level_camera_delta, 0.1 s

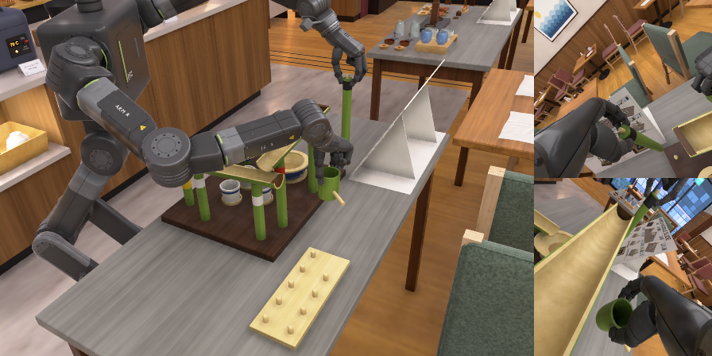R 116 635 995, 0 100 0, 63 0 78, 49, tips 15 12 125, 24 75 125, 6 76 126, -10 42 56, -22 41 51. L 194 486 1235, 0 100 0, -90 0 44, 18, tips 16 -29 124, 25 -63 125, 6 -62 125, -10 -43 56, -22 -42 51. Base. Camera 801, -3 54 84, 100 6 0

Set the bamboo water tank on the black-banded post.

R501500500500500500485t500513499i499495499m500493499r500500500l500500500 L501500499500500500485t502486496i498510497m500504499r500501500l501500500 B500502520
